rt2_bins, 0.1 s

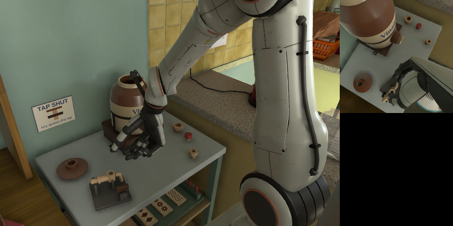R 559 67 135, 18 73 -66, 13 -68 -72, 50, tips 21 31 177, 34 102 179, 9 102 178, -14 57 93, -30 55 84. Base. Camera -72 364 699, 68 -52 -52, -59 -80 4

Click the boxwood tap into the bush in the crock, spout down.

0 126 132 126 113 128 145 162 128 128 128 128 128 128 128 128 128 128 128 128 128 128 128 128 128 128
